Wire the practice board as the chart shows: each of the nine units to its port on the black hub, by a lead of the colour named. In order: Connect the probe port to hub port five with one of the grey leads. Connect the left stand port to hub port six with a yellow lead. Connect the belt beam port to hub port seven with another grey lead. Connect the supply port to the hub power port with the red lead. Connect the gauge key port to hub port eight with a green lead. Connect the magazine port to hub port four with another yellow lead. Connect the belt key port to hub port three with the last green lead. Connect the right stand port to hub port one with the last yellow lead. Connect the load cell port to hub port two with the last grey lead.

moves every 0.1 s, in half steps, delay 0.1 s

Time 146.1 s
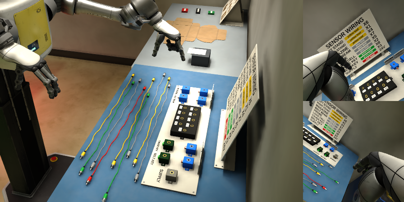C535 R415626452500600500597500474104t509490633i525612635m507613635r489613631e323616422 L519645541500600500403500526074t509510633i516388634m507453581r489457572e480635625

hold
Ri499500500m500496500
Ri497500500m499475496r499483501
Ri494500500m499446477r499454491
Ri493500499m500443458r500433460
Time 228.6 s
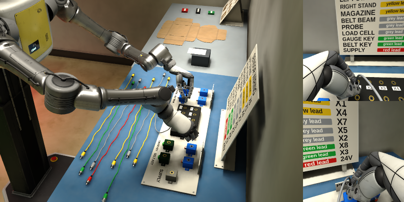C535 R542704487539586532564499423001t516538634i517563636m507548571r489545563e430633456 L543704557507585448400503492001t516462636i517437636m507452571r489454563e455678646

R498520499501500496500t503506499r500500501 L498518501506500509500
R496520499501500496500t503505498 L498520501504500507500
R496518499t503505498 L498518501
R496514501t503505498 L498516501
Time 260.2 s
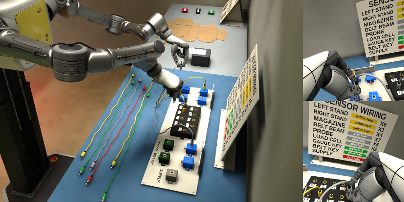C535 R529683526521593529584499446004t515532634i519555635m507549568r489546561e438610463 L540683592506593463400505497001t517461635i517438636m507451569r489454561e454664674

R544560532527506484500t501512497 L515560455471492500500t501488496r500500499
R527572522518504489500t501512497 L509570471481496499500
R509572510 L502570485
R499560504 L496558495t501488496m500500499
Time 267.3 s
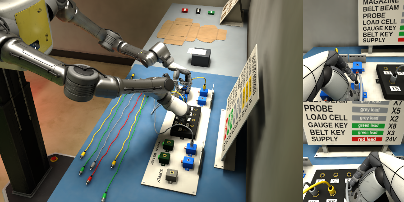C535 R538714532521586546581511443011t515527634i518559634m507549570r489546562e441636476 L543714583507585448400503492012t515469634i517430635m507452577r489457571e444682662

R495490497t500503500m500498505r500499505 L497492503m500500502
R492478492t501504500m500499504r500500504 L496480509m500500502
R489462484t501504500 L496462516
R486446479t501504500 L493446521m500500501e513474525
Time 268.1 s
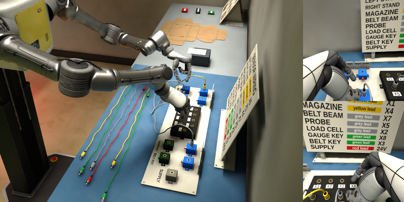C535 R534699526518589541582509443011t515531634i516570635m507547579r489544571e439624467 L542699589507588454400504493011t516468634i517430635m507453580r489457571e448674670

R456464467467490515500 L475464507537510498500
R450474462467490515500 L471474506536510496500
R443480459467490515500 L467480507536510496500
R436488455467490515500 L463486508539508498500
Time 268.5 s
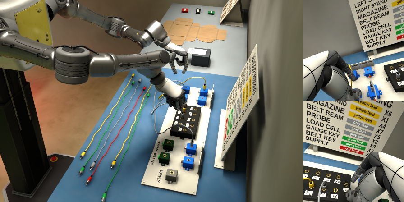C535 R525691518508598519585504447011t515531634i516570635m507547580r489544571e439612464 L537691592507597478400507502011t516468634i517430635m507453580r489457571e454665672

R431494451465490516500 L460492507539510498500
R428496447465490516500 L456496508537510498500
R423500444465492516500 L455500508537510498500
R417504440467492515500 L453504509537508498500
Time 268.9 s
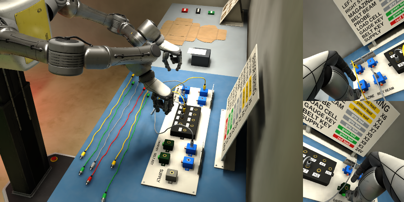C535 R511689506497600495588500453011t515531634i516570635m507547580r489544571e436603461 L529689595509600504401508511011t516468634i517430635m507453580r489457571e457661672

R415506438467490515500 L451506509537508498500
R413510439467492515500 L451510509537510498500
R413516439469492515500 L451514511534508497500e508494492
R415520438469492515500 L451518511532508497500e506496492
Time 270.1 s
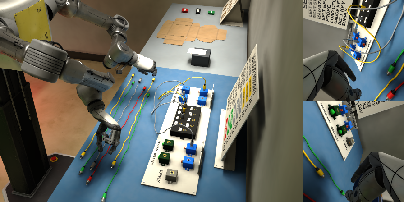C535 R457704465480576439595499469011t515531634i516570635m507547580r489544571e424601447 L500704606520576562405501530011t516468634i517430635m507453580r489457571e456665670

R446536461 L472534510
R457526470 L477528508e491508505
R474516482 L485518506
hold
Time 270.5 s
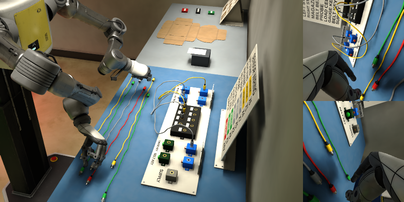C535 R445713455480575437595500469011t515531634i516570635m507547580r489544571e419606441 L494712608521574564405500531011t516468634i517430635m507453580r489457571e452668671

R498500501
hold
hold
hold
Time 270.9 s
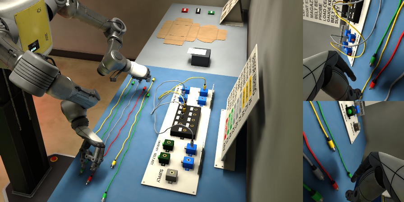C535 R444714454479575437595500469011t515531634i516570635m507547580r489544571e418607441 L493713608520574564405500530011t516468634i517430635m507453580r489457571e452669671

hold
hold
R499498502
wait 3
R499512502490498503500t500502500i500498500 L496512499510500497500t500498500i500502500
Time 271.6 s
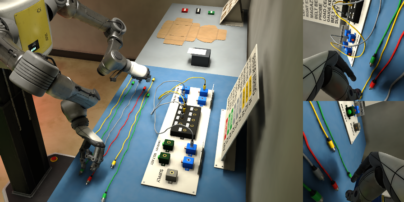C535 R444714455479575437595500469011t515531634i516570635m507547580r489544571e419607441 L493713608520574564405500530011t516468634i517430635m507453580r489457571e452669671

R499526502481498505500t500506499i501494499r500500499 L495526497519502495500t500494499i500506499r500499499
R501530504473500507500t500501500i500500501r500499500 L497530497525502491500t500500501i500501500r500499500
R499528504472500510500t500503499i500498499 L497530497526502491500t500498499i500503499
R497530505472500510500t501511497i502490497m500500498r500500498 L497530497528502490500t501490497i502510497m500500498r500500498e471556460
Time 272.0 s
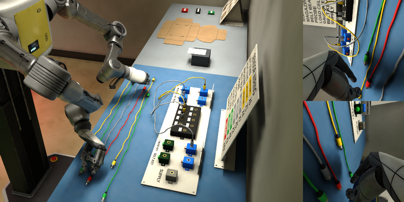C535 R444719455477563426595500470006t516534634i517567635m507547580r489543571e425614447 L493718608524563574405500531007t516466634i517433635m507453580r489456571e452671666

R497532505473500507500t500499501i499500500m500500501r500500501 L495530497526500491500t500501500i500499500m500500501r500501500e453568465
R497530503483500505500i499503501r500500501 L492530500515500496500i499497501m500500501e469542477
R498524501 L496526501
R498516501 L494518502r500500501
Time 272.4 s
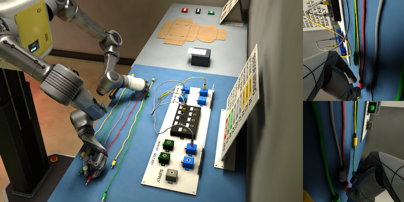C535 R444725455473550418595500469005t516535634i517566635m507547580r489543571e431626456 L493724608527550582405499532006t516465634i517434635m507453580r489457571e446682659

R498508501 L490510503499500498500
R498506501 L488504503
R498504501 L491502505500500500500
R498502501 L493502504
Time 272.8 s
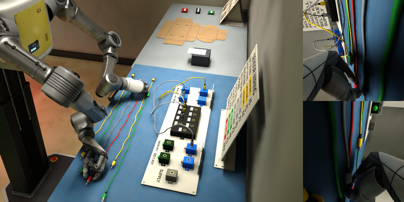C535 R444727455474550418595500470007t516534635i517567635m507547581r489543572e432628457 L491727608528550582405500532008t516467634i517433635m507452581r489457571e445683660

R498502501 L496504501
hold
L498500501
Rt500500499
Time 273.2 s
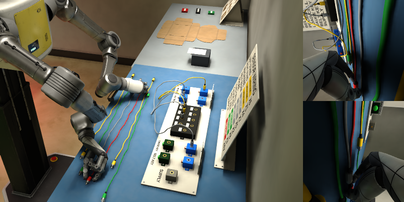C535 R444727455474550417595500470007t516533634i517567635m507547581r489543572e432628457 L491727609527550582405500532008t516467634i517433635m507452581r489457571e444683660

hold
Rt501503500 Lt500498500
Rt501504500i501496500 Lt501495500i501504500
hold
Rt501506500 Lt501495500
Ri501494500 Lt501495500i501506500
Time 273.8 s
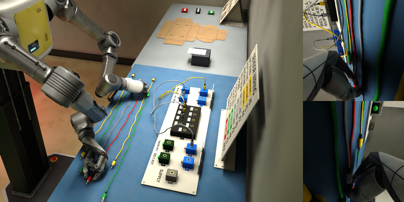C535 R444727455474550417595500470005t516535634i517567636m507547581r489543572e432628457 L491727609527550582405500532005t516464635i517434636m507453581r489457571e444683660

Rt501506500i501494500 Lt501495500
Rt501507499i501493499 Lt501494500i501506500
Rt501508499i501491499 Li500503499
Rt501504499i501494499 Lt501494498i501508498m500500499r500500499
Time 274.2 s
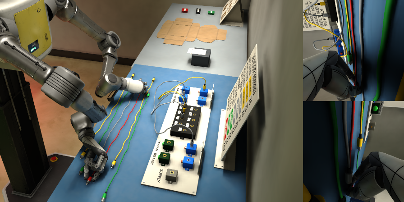C535 R444727455474550417595500470002t516537635i517564636m507547581r489543572e432628457 L490727608528550582405500532002t516462636i517436637m507453581r489457571e444683660

Rt501509497i501492497m500500499r500500499 Lt501490496i502512496m500500497r500499497
Rt501513495i502488495m500500496r500500497 Lt501486495i502514495r500500497
Rt502516495i503486495 Lt501486495m500500496r500500497
R498502501t501515495m500500496r500500497 Lt501486496m500500497r500500497
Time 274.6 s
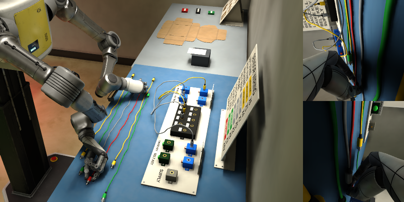C535 R444727455474550417595500470001t516538635i517563636m507547578r489543570e432628457 L491727609527550582405500532001t516462635i517438636m507452578r489457569e444683660

Rt501514496m500500497r500500497 Lt501486496m500500497r500500497
Rt501514496i502486495m500500497r500500497 Lt501486496m500500497r500500497
R498502501t501513496m500500497r500500497 Lt501486496m500500497r500499497
R498500501t501514496m500500497r500501497 L498498501t501486496m500500497r500499497
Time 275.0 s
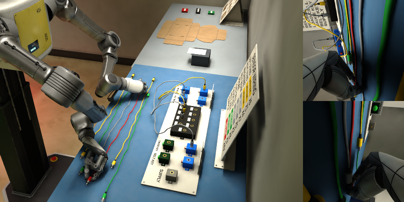C535 R444727455474550417595500470000t517539635i517563636m507547575r489543566e432628457 L491727609527550582405500532001t516462635i517438636m507452574r489457565e444683660

R498494501t501514495m500500497r500501497 L498492501t501486495m500500497r500499497
R498484501502500499500t501514496m500500497r500501497e495488489 L498482499t501488496i502511497m500500497r500499497e492504502
R499466504510500497500t501512496i502488496m500500497r500501497e487468476 L497466497490500503500t501491497i501507498m500500497e486508508
R498450507519500493500t501508498i502492498m500500497r500501498 L495452495481500505500t501493498i501507498m500500499r500499500e490500517
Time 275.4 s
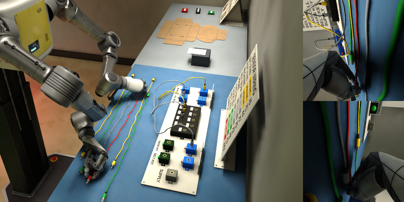C535 R444725455474551418595500470000t517539635i517562636m507548571r489544562e431627456 L491725608527551582405500532000t517461635i517437636m507452570r489455561e444684660

R501440512526500491500t501508498i501492498m500501499r500501500 L494440491473500507500t501492498r500500502
R502442516528500490500t501509497i501491497 L492442486472500510500t501491497i502509497m500500501
R501464510519500495500t501511497i501489496 L495464491483500507500t501489497i502510497
Rt501512496i502488496m500500499r500501499 L499486496494500502500t501488496i502511496m500500499r500499499
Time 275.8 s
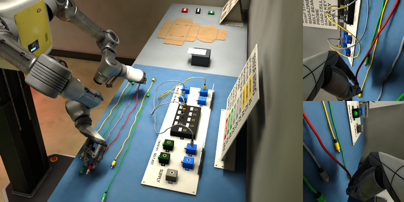C535 R444714458478567429595500470001t516538635i517563636m507548569r489545562e426613448 L489714605523568570405500532001t516462635i517437636m507452570r489455563e442683664

R500498500t501511497i502490497 Lt501489497i501510497r500499498
Rt501508498i501493498m499500500r500501500 Lt501493498i501507498r500499499
Rt501507498m500500502r500499502 Lm500500501r500500501
Rt501507498 Lm500500502r500501502
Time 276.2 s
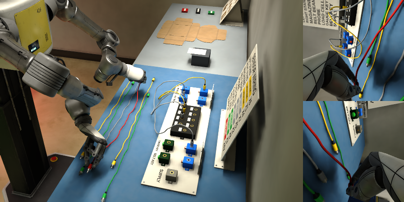C535 R445714458478568430595500470001t516538635i517563636m507548569r489546561e424611446 L490714605523568569405500532001t517461635i517437636m507452569r489454561e442683664

Rm500499502r500499502 L496500501
hold
R498500501
hold
hold
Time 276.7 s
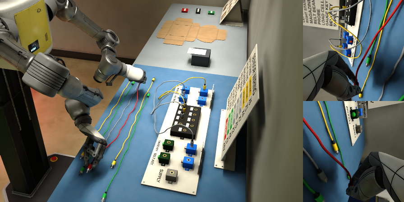C535 R445714458478568430595500470001t516538635i517563636m507547571r489545564e424611446 L489714605523568569405500532001t517462635i518437636m507452571r489455563e442683664

hold
R512478499503502497500 L506478486496500499500
R528456496507502496500 L516456469492498500500e511506464
R543438497511502495500 L525438454488496501500e492534434
R550428495514502492500 L528428445485496500500t501492498m500501501r500500501e478552411
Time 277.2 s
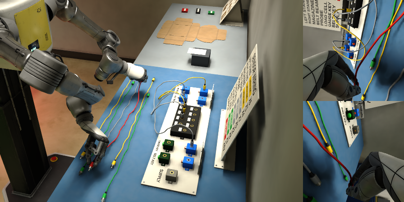C535 R448709458478570432595500469001t516538635i517563636m507547571r489545564e423607445 L491709602523570567405501531001t517462635i518437636m507452571r489455563e443683661

R556424493520504490500 L531426440479494499500e485542398
R560426492525504487500 L535428437475492499500t502491497i501509497e501522396
R562434491527506484500t501508498i501492498m500500501 L538434434471492500500t502490497i501510497m500499499r500500499e515504405
R560442492531506483500t501510497i502490497 L539442431466492499500t502488496i501512496m500499498r500499498e525490417
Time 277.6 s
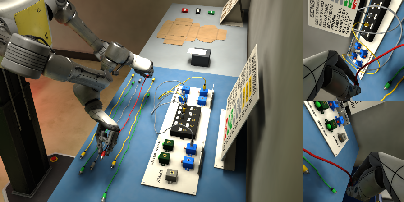C535 R461694457482580443594497467001t516538635i517563636m507547571r489545564e414592440 L498694588519580556404504526000t517461635i518437636m507453572r489455564e440692640

R560452492533506483500t501511497i502489497m500501499r500500499 L539454431465492499500t502487496m500499497r500499497e524484429
R558462492533506483500t501512497i502488496m500501498r500501498 L540462433465492499500t502486496i502514496
R556470493531506483500t501513496i502487495m500500497 L540470435465490499500t502486496m500500498
R556476493532506481500t501514496i502486495m500500497r500501498 L540476433465490499500t502487496i502514495
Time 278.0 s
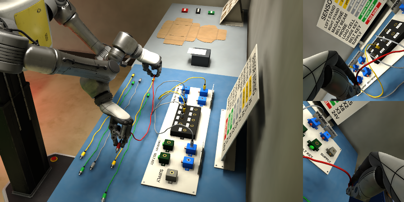C535 R474685456490593464592495461001t517539635i517563636m507548571r489545563e405587435 L507685572514592535402508518000t517461634i517437636m507452569r489454561e445689624

R558482491532506481500t501514495 L539482431465490499500t502487496r500500499
R556488491532504481500t502514495m500501499 L539488431464492497500
R556492493533504483500t501514495 L540490433464492497500e512482470
R554494494533506483500 L539494431465490499500e531470494
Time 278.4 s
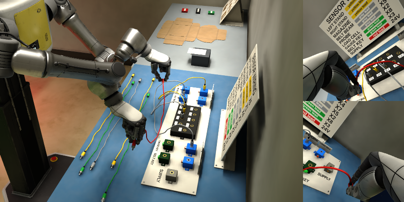C535 R488681454502599487589493456000t517539635i517562636m507548568r489546561e400588431 L516681555512599511401511508000t517461635i517438636m507452568r489454560e446686611

R556498493532506481500 L541498431463490500500e542464509
R554504494532506481500 L542500433462490498500e541464514
R554508494533506483500 L540504433462490498500e534468509
R552514492533506483500 L538510436463492500500e526472505
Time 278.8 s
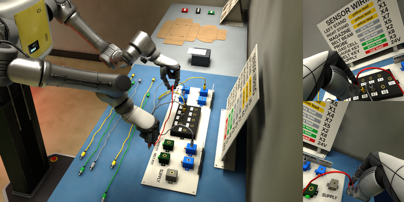C535 R501680453514598511586493450001t517539635i517562636m507549568r489546561e399593430 L525681538511598486401511497000t517461635i517438636m507452568r489454560e454679610

R548520493532506481500 L535518439463492500500e519476503
R546528494530508481500 L534524443463490500500e518480504
R541548497529506484500 L531542448465490499500e517484508
R535564499525506485500 L526560458469492500500e505494505
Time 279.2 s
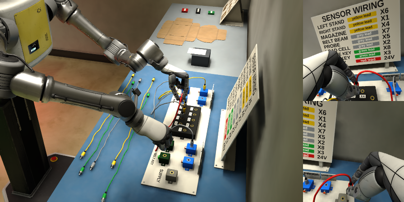C535 R513684452527591532583495445001t517539635i517562636m507549568r489546561e402602430 L534684523512592462401508488000t517461635i517438636m507452568r489454560e459673610

R522572498516504489500 L518568474481496499500e491508496
R506574500 L508570490e483516492
R497562505 L500558500
R496544507 L497542505
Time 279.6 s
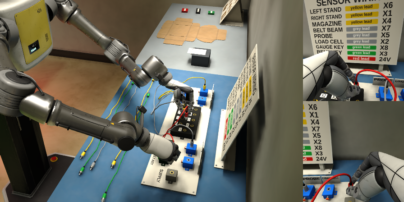C535 R519698451533584543582497443001t517539635i517562636m507549568r489546561e405617431 L538698515514586450402506483000t517461635i517438636m507452568r489454560e458674610

R495524505t501512497i502488496r500500499 L497520505t502488496i502512496
Rt501508498i501491497 Lt501492498i501508498
Rt501507498i501493498m500499502r500499501 Lt501493498i501507498m499500501r500500502
Rr500499503 Lm499500502r500501503
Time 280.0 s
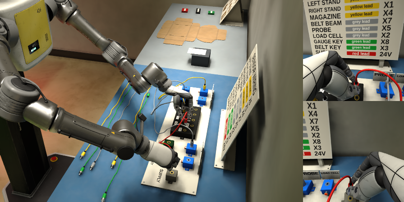C535 R519704451534584543582497442001t516538635i517562636m507549568r489546560e406622432 L538704515514585450402506483001t517461635i517437636m507452568r489454560e456676610

Rm500499503 Lm500501503
Rr500500502 Lr500501502
R498496507 L499498504
R496496509 L500498506
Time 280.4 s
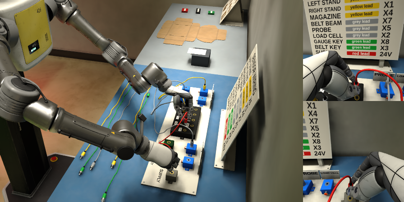C535 R519704451534584543582497442001t516538635i517563636m507548571r489545563e406621432 L538704515514585450402506483000t516462635i517437636m507453571r489455563e456676610

R496496509
L499496502498500501500
hold
hold
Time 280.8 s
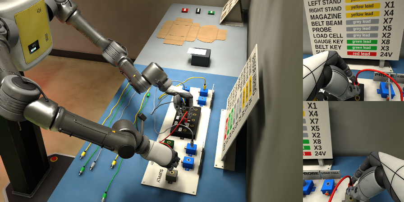C535 R519704452534584543582497442001t516538635i517563636m507548571r489546563e407621433 L538704515514585449402506483000t516462635i517437636m507453571r489455564e456676610

R495504505 L497506503
R495512505499500502500 L497514503498500501500
R495516505 L496518501496500499500
R497518505499500502500 L496518501
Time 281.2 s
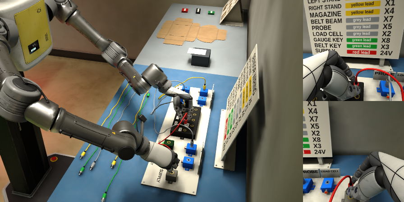C535 R519706452533585542582497442001t516538635i517563636m507548571r489546563e407622433 L538706515514585449402506483000t516462635i517437636m507453571r489455564e456677610

R497516505 L497518503
R497512505 L499514502
R497510505 L499512502
R497508505 L499510502
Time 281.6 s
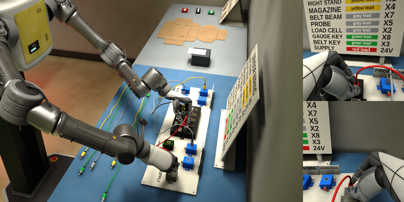C535 R519710452532585542582498443001t516538635i517563636m507548571r489546563e407625434 L538710515514584448402506483000t516462635i517437636m507453571r489455564e454679610

R497506505 L499508502
R495506505 L497506503
Lt501492498m500500501
Rt501509498i501491497 L499504502t501491498i502509497
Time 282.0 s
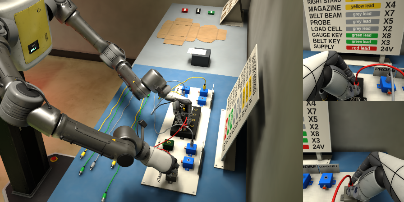C535 R519712452532585542582498442001t516538635i517563636m507548571r489546563e408627434 L538712515514584448402506483000t517461635i517437636m507453571r489455564e453679610

Rt501510498i501490497 Lt501490497i502511496m500499499r500499499
Rt502511497i502489496m500500499r500500499 Lt501489497i502512496m500499498r500499498
Rt502515495i502485495m500500498 Lt501485495i502515495
R500502506499502502500t503523491i504477491 L501502502499500502500t503476491i504524490
